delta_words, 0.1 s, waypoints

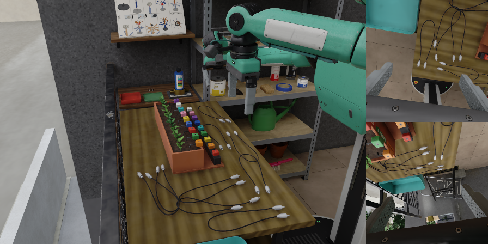R 154 423 1213, 13 70 -70, 98 0 18, 110. L 146 311 742, 0 100 0, -20 0 98, 110. Base. Camera 1569, -1 45 89, 100 2 0

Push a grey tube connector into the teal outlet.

R down 4 cw 1 tipleft 1 close 40 L right 0 tipaway 0
